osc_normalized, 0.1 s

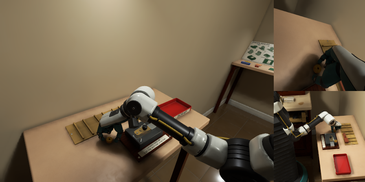R 505 -267 880, 2 1 -100, 94 35 3, 22, tips 14 21 124, 15 72 125, 6 43 74, -10 40 66, -21 39 59. Base. Camera 276 65 1313, 33 -82 -47, -90 -42 9

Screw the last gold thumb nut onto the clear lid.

[0.000, 0.000, 0.000, 0.000, 0.000, 0.000, 0.76, 0.008, 0.072, 0.000, 0.001, -0.068, 0.000, 0.000, 0.000, 0.000, 0.000, 0.000, 0.000, 0.000, 0.000, 0.000, 0.000, 0.000, 0.000]
